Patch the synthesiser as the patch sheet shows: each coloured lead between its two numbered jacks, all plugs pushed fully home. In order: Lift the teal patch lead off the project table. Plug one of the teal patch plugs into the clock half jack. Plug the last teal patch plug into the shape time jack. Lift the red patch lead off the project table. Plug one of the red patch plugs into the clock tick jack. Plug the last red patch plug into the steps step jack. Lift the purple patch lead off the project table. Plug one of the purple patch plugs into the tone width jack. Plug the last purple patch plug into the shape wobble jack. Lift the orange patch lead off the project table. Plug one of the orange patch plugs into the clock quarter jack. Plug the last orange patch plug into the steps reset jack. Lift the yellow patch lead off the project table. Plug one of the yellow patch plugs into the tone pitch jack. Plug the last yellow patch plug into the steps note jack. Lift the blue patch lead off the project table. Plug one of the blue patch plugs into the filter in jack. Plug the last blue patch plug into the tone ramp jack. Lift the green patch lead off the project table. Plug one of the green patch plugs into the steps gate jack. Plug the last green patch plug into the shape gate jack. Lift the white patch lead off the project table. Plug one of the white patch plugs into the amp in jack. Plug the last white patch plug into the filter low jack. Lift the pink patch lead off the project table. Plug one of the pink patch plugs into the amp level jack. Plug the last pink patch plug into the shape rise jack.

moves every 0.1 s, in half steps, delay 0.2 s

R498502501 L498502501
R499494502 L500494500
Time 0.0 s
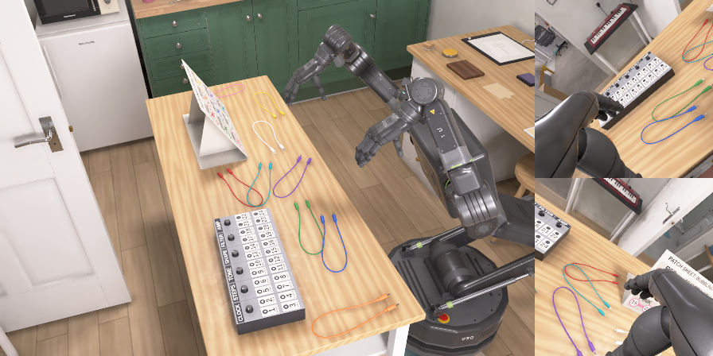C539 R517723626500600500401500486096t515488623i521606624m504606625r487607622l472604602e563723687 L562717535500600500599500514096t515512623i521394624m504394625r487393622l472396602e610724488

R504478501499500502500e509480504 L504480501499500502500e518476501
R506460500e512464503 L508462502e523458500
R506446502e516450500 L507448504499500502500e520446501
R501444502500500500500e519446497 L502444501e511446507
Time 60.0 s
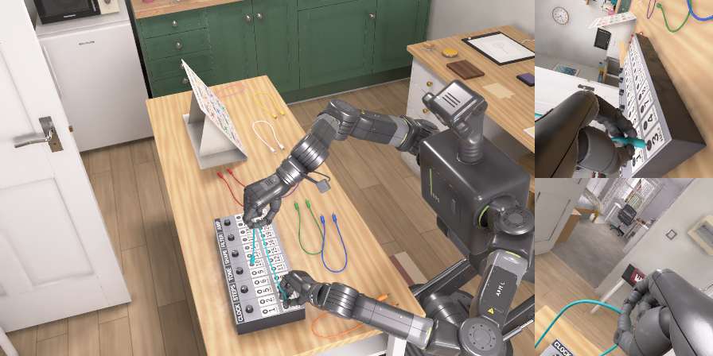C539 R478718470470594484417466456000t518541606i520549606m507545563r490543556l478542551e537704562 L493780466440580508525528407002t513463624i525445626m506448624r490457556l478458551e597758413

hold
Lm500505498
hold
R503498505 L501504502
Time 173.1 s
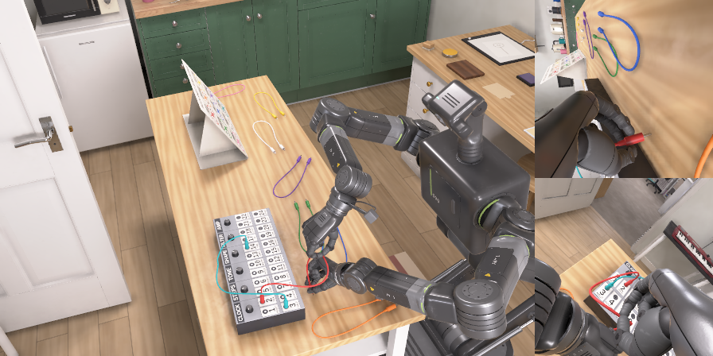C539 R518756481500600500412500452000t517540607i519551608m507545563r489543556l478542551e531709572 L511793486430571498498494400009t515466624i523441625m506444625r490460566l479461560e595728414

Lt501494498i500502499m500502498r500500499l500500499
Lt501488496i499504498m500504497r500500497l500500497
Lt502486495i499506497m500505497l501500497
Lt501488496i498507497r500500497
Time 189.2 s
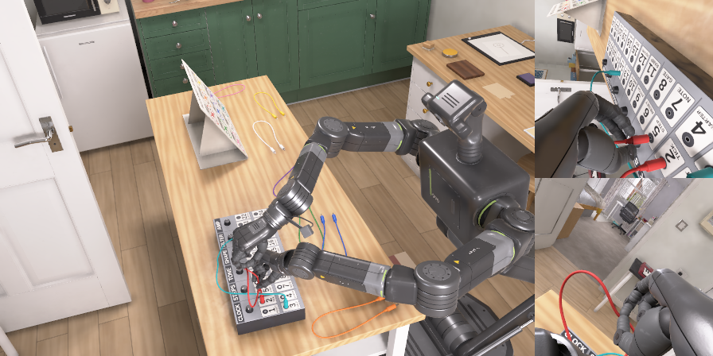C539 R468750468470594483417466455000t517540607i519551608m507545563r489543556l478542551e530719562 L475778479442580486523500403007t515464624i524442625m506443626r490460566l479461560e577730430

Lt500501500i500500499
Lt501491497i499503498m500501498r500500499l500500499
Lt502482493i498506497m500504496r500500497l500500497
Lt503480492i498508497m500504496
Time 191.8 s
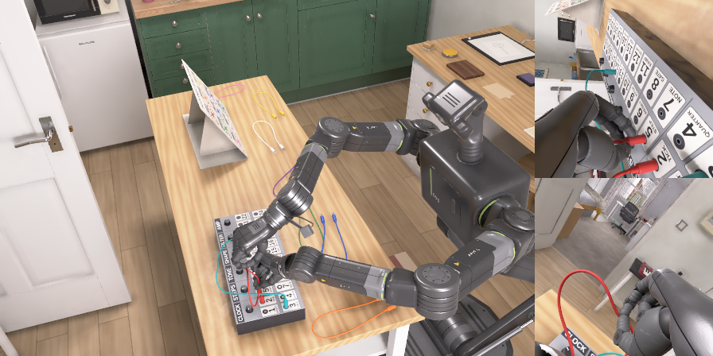C539 R468751468470594483417466455000t517540607i519552608m507544564r489543556l478542551e530719562 L475781479441579486524500403000t510459623i524443625m506450623r490458557l478458552e577733430

Rt499485500i498514500m500500504l500500502 L511488505t502510501m500493501r500500502e502482501
R505500504i500504500r500500502l500500502 L515482505t500503500i500498500m500498500r500500502l500500502
R505502504m500500503 L517480505m500501500r500500502
R505500504i500499500l501499503 L527478506r500500502
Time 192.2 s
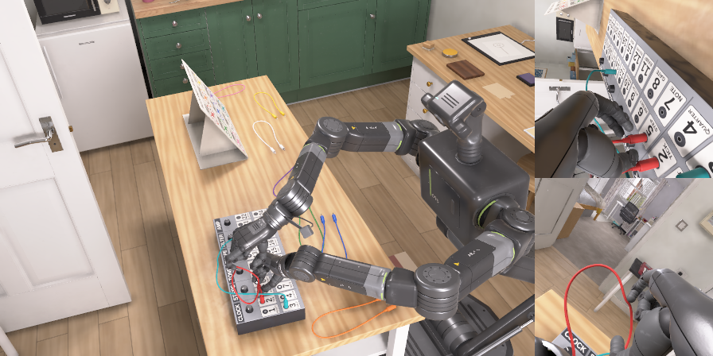C539 R468751468470594483417465455034t515514609i515580610m506544571r490540565l478540557e530719563 L476780479441580485524500403025t515473624i524433625m506433625r490460563l479461558e577731429

R507494504l501499502 L545472512i500501500
R507488504 L559470514
R509486505 L564470516e536456478
R506488506t500501500 L564472516e535456481
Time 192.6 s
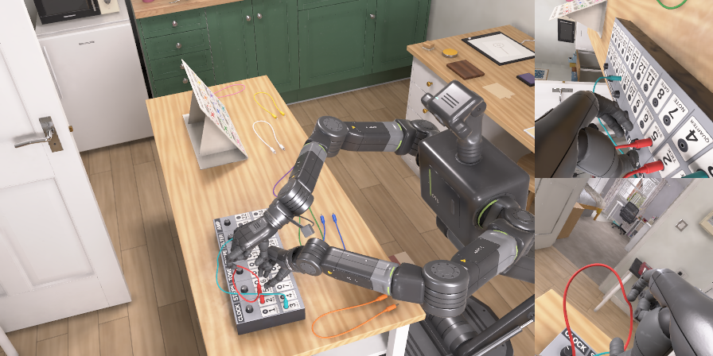C539 R468750469470594483417466455034t515513610i515580610m506544574r490540566l479539559e530719563 L481775480441579485524500403025t515473624i524433625m506434625r490460566l478461560e581726427

R506486506 L564470516e534456483
R510482509501500496500 L555478513e529470488
R517468514505500489500e509478497 L537484509e519480493
R524462518509500484500 L521496506e507492498
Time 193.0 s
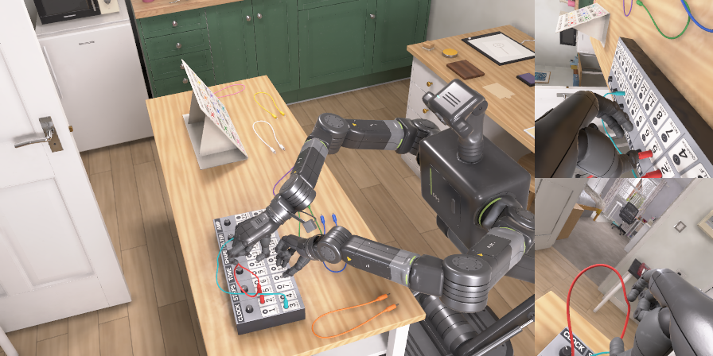C539 R470747469470594483417466455034t515513610i515580610m506544574r490540566l479539560e530717564 L495769483441579485524500403024t515473624i524434625m506434625r490460566l478461560e589716422

R530448520510500480500 L507494504
R536452526514500475500
R539452529515500471500
R546454529515500473500
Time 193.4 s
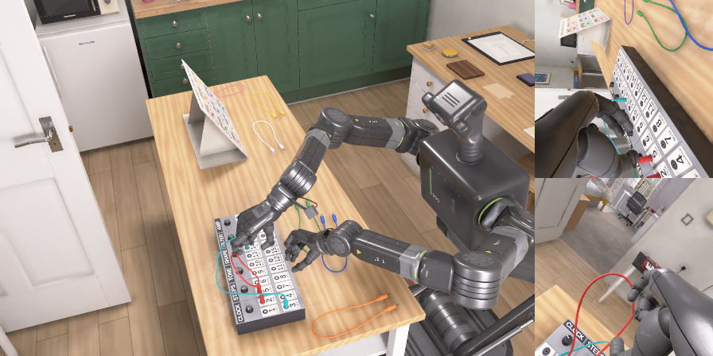C539 R474739472479597488414476454033t515514610i515580610m506544574r490540566l479539560e533711563 L499766484441579485524500403024t515473624i524434625m506434625r490460566l478461560e592713421

R550454528511500478500
R556454523509500486500
R556454521
R545464516
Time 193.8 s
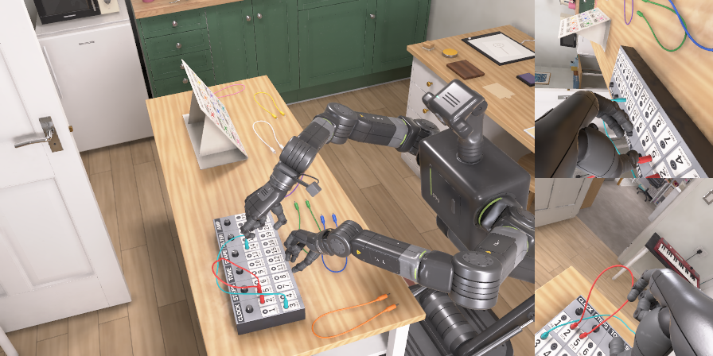C539 R484729478497600498412497453033t515514610i515580610m506544574r490540566l479539560e536705561 L499766484441580485524500403024t515473624i524434625m506434625r490460566l478461560e592713421

R522482509
hold
hold
hold
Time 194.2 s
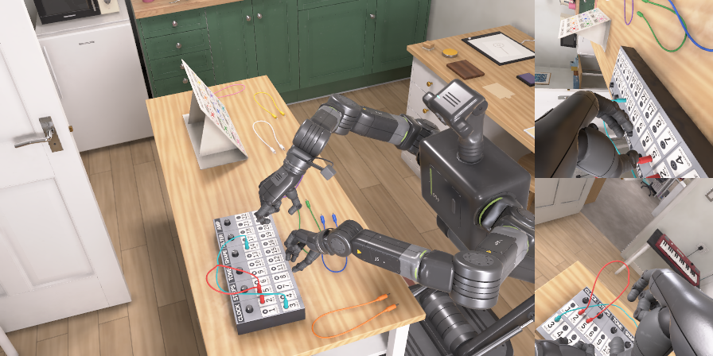C539 R492721481500600500412500453033t515514610i515580610m506544574r490540566l479539560e538701564 L500766484441580485524500403024t515473624i524434625m506434625r490460566l478461560e592713421

hold
hold
hold
hold
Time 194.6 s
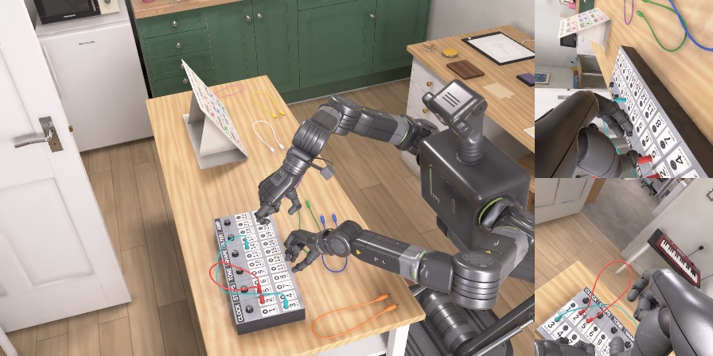C539 R492721481500600500412500453033t515514610i515580610m506544574r490540566l479539560e538701564 L499766484441580485524500403024t515473624i524434625m506434625r490460566l478461560e592713421

hold
hold
R510512528498508499500t501504497i501496497 L509498499
R521522555498516499500t502509497i502490498e489492564 L514496494
R527532582498524499500t502511497i502488498e489490589 L519492493
